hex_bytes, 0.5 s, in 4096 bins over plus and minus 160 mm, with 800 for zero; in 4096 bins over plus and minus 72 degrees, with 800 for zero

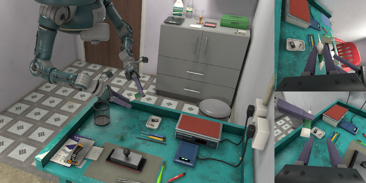R -20 643 949, 80 57 20, 24 1 -97, 40. L 48 630 1013, 37 49 -79, -32 -73 -60, 19. Camera 1497, 2 52 85, 100 -4 0

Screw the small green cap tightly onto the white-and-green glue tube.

6159777B775F7C887680A7E282B76E7657B6A3DD82
